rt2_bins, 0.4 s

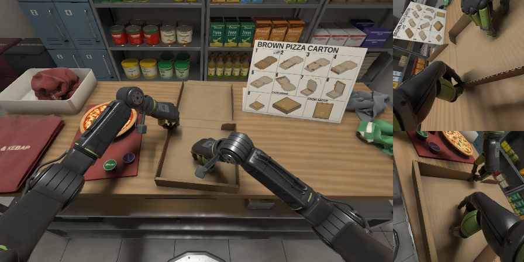R 434 -20 18, 1 0 -100, 77 64 1, 36, tips 15 12 124, 15 81 126, 6 44 74, -10 40 66, -21 39 60. L 594 104 37, 23 4 -97, -22 98 -1, 0, tips 14 -37 122, 19 -54 123, 7 -44 66, -10 -40 58, -21 -40 53. Base. Head 0 49. Camera 100 0 577, 66 0 -75, 0 -100 0

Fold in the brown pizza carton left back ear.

0 128 128 128 128 128 128 167 129 129 128 128 128 128 128 128 128 128 128 128 128 128 128 126 129 128 130 122 97 255 127 135 132 127 123 131 128 127 127 128 127 127 128 127 127 128 128 128 128 128
